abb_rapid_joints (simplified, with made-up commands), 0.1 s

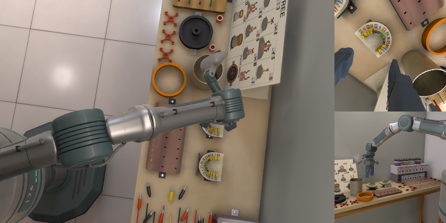R joints -23 68 54 10 53 -19, 711 333 129, 3 17 -99, -59 80 12, 70. Torso joints 380. Base. Camera 559 135 1301, 0 13 -99, 99 13 1
MoveAbsJ [-23.5,68.0,54.1,10.1,52.7,-18.6], v10, fine, tool0;
g_MoveTo 70.5;
Set_torso [380.5];
Set_base [0.0,0.0,0.0];

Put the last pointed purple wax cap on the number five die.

Stop;
